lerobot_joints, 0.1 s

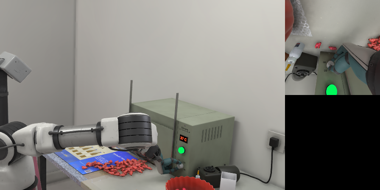R joints 37 75 67 112 38 -44 115, 968 19 68, 99 5 -11, -12 34 -93, 6, tips 14 32 124, 15 61 125, 7 45 63, -10 43 56. Camera 287 -1230 693, 36 91 -21, 93 -35 6
{"j1.pos": 37.0, "j2.pos": 75.3, "j3.pos": 66.7, "j4.pos": 111.7, "j5.pos": 37.7, "j6.pos": -44.4, "j7.pos": 115.3, "grip.pos": 7, "thumb_x.pos": 14.0, "thumb_y.pos": 31.8, "thumb_z.pos": 123.7, "index_x.pos": 15.4, "index_y.pos": 61.3, "index_z.pos": 125.1, "middle_x.pos": 6.6, "middle_y.pos": 44.9, "middle_z.pos": 62.6, "ring_x.pos": -10.1, "ring_y.pos": 42.9, "ring_z.pos": 55.5}

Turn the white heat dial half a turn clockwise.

{"j1.pos": 38.7, "j2.pos": 76.5, "j3.pos": 69.0, "j4.pos": 110.2, "j5.pos": 43.3, "j6.pos": -40.5, "j7.pos": 117.5, "grip.pos": 0, "thumb_x.pos": 28.5, "thumb_y.pos": 72.8, "thumb_z.pos": 101.5, "index_x.pos": 23.7, "index_y.pos": 25.4, "index_z.pos": 105.6, "middle_x.pos": 6.6, "middle_y.pos": 44.7, "middle_z.pos": 62.4, "ring_x.pos": -10.0, "ring_y.pos": 42.7, "ring_z.pos": 55.8}
